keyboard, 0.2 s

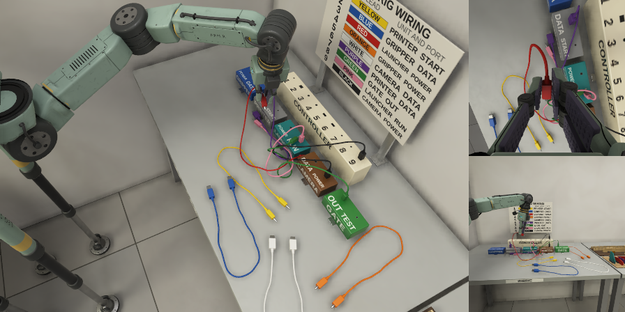R 80 697 692, -4 97 22, 98 0 18, 13. Base. Camera 896, 0 82 57, 100 0 0

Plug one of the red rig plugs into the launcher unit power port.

> d7 r7 s5 i8 e17 x13
